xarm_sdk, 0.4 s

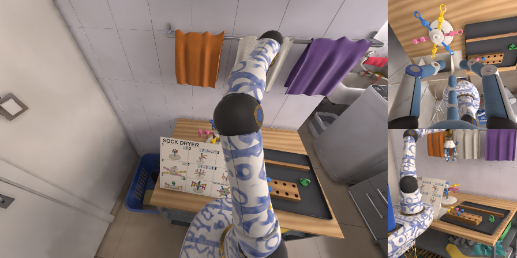R 549 20 393, 1 3 -100, -64 -77 -2, 33, tips 0 -24 146, 21 12 146, -21 12 146. Base. Camera 18 164 797, 66 11 -74, 17 -99 0
arm.set_servo_cartesian([549.2, 20.1, 393.2, -178.6, 0.7, -39.8])
arm.set_gripper_position(198)
arm.move_thumb(0.0, -24.4, 146.2)
arm.move_index(21.3, 12.5, 146.1)
arm.move_middle(-21.2, 12.5, 146.4)
base.move(0.0, 0.0, 0.0)

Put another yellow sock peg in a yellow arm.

arm.set_servo_cartesian([466.1, -51.7, 353.6, -179.3, 0.7, -47.0])
arm.set_gripper_position(196)
arm.move_index(21.3, 12.6, 146.0)
arm.move_middle(-21.2, 12.6, 146.3)
